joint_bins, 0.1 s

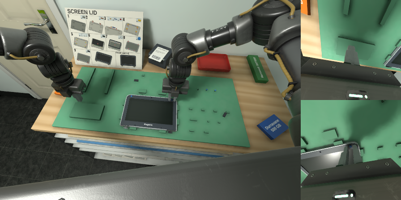R joints 94 20 -120 104 -61 -3 6, 483 -164 46, 0 0 -100, -23 -97 0, 14. L joints 103 32 -127 103 -58 4 -35, 512 273 84, 0 0 -100, -23 -97 0, 0. Torso joints 811. Base. Head -7 58. Camera 120 -9 633, 53 -7 -85, -13 -99 0

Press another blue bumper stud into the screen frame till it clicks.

130 130 128 129 127 130 127 47 128 128 128 128 128 128 128 0 128 128 128 128 128 128
